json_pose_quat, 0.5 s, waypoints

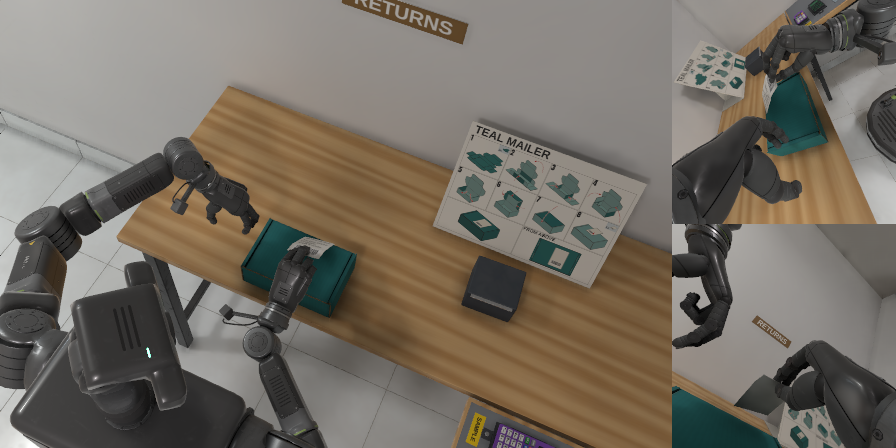R 497 -24 970, 93 0 -38, 38 0 93, 0, tips 14 41 123, 23 50 125, 6 54 125, -10 43 56, -22 42 51. L 506 163 956, -3 10 -99, -25 96 10, 60, tips 15 -10 124, 24 -84 126, 6 -84 125, -10 -40 66, -21 -39 59. Base. Camera -157 -322 2257, 50 17 -85, 40 -91 5
{"right": {"position": [0.497, -0.024, 0.970], "rotation": [0.395, 0.587, 0.586, 0.394], "gripper": 0.000, "thumb": [0.014, 0.041, 0.123], "index": [0.023, 0.050, 0.125], "middle": [0.006, 0.054, 0.125], "ring": [-0.010, 0.043, 0.056], "little": [-0.022, 0.042, 0.051]}, "left": {"position": [0.506, 0.163, 0.956], "rotation": [0.008, 0.128, -0.990, -0.050], "gripper": 0.060, "thumb": [0.015, -0.010, 0.124], "index": [0.024, -0.084, 0.126], "middle": [0.006, -0.084, 0.125], "ring": [-0.010, -0.040, 0.066], "little": [-0.021, -0.039, 0.059]}, "base": [0.000, 0.000, 0.000]}

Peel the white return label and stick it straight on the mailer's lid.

{"right": {"position": [0.497, -0.022, 0.964], "rotation": [0.387, 0.611, 0.560, 0.404], "thumb": [0.016, 0.051, 0.119], "index": [0.021, 0.043, 0.122], "middle": [0.006, 0.049, 0.122]}, "left": {"rotation": [0.008, 0.128, -0.990, -0.051], "gripper": 0.059, "thumb": [0.015, -0.009, 0.124]}}
